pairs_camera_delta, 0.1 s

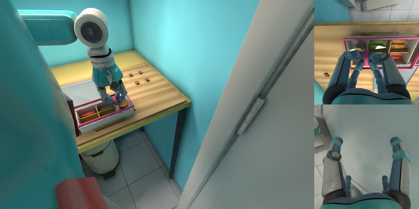R 316 603 157, 47 9 88, 86 18 -48, 126, tips 0 -73 123, 72 0 123, 0 72 123, -72 0 123. L -141 -17 464, 1 73 69, -28 66 -70, 14, tips 0 12 122, 16 0 122, 0 -15 122, -13 0 122. Base. Head 52 43. Camera 1236, 0 -73 -68

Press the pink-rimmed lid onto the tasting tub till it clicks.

R: position x=+0 y=+0 z=+0 middle middle_x=+0 middle_y=+0 middle_z=+0 | L: position x=+0 y=+4 z=+4 grip=-14 thumb thumb_x=+0 thumb_y=-16 thumb_z=-10 index index_x=-21 index_y=-1 index_z=-12 middle middle_x=-1 middle_y=+21 middle_z=-13 ring ring_x=+19 ring_y=-1 ring_z=-10 | base forward=+0 left=+0 turn_left=+0.0 | head pan=-0.1 tilt=-0.1
